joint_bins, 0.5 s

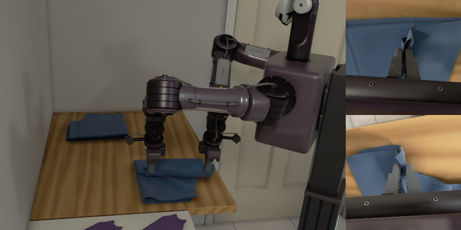R joints 102 -10 -116 109 -73 -1 171, 313 29 67, 15 -18 -97, -57 79 -23, 9. L joints 102 46 -123 108 -51 -2 5, 481 165 67, 15 -18 -97, 57 -79 24, 4. Torso joints 735. Base. Camera -191 1303 813, 43 -82 -37, -87 -48 6

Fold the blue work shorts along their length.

120 114 122 117 126 124 134 11 122 136 124 131 138 120 118 0 128 128 128 128
